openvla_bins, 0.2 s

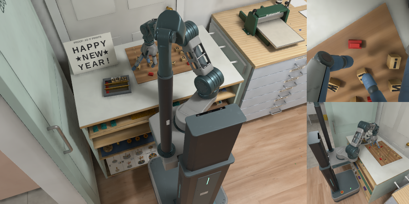R -17 -249 1633, 4 62 78, -53 -65 54, 30, tips 0 -24 158, 124 0 139, 0 24 157, -124 0 138. Base. Camera 1206, -5 -62 -78

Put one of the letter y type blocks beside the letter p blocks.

171 114 137 131 162 171 47 128 128 128 128 128 128 128 128 128 128 128 128 128 128 128
